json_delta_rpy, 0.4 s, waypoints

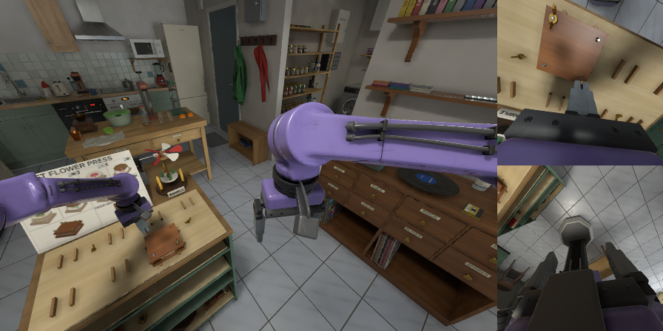R 340 -114 1227, 0 0 -100, 0 -100 0, 94. L 584 322 973, 0 0 -100, -63 78 0, 2. Camera 138 -12 1536, 81 -11 -57, -14 -99 0

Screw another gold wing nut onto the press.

{"right": {"position": {"x": 0.1, "y": 0.6, "z": 0.0}}, "left": {"position": {"x": -0.5, "y": 2.1, "z": -0.2}, "rotation": {"roll": 0.0, "pitch": 0.0, "yaw": 3.0}, "grip": 0.00}}
